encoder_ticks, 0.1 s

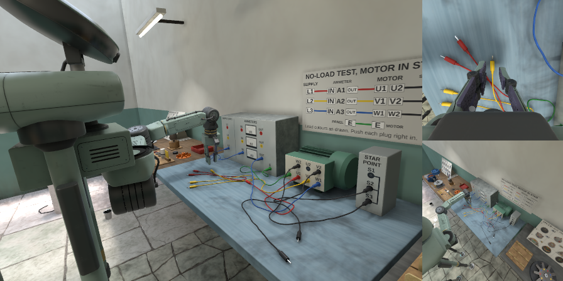R joints -79 101 84 82 -90 -96 -84, 694 387 75, 3 16 -99, 99 -16 0, 26. Torso joints 595. Base. Camera 142 -587 437, 49 84 -23, 85 -51 -8
1151,3193,3001,2981,1022,951,1095,26,595,0,0,2048

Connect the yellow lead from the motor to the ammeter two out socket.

1149,3171,3013,2984,1042,965,1091,21,595,0,0,2048
